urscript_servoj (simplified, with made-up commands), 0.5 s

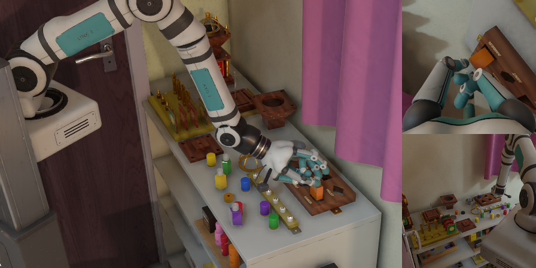R joints 47 57 106 16 -41 -109, 489 -535 87, 43 -73 -53, 78 59 -19, 14, tips 0 -13 147, -21 7 88, -10 -13 112, -8 13 148, -39 -13 146. Torso joints 766. Base. Camera -594 -1286 1115, 57 61 -55, 69 -72 -8
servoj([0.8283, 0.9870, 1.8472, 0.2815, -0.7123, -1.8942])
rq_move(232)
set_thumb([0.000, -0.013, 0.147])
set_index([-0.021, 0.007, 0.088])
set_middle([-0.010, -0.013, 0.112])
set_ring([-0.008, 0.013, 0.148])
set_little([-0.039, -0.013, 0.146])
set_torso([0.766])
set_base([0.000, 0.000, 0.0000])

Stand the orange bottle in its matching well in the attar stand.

servoj([0.8294, 1.0206, 1.8260, 0.2762, -0.7247, -1.8882])
rq_move(254)
set_thumb([0.000, -0.006, 0.143])
set_index([-0.020, 0.007, 0.093])
set_middle([-0.012, -0.016, 0.105])
set_ring([-0.004, 0.003, 0.143])
set_base([0.000, 0.000, -0.0001])
